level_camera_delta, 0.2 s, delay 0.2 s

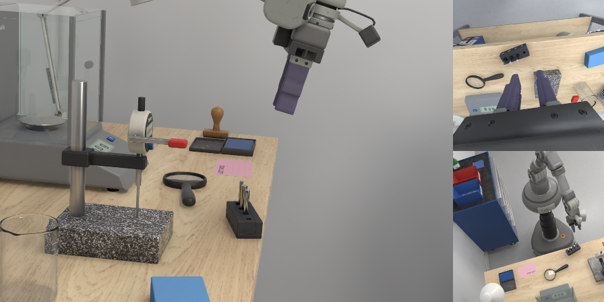R 101 197 1115, -24 97 -2, 0 -2 -100, 30. Camera 415, 2 24 97, 100 -7 0

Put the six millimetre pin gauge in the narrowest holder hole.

R505566571499490526482
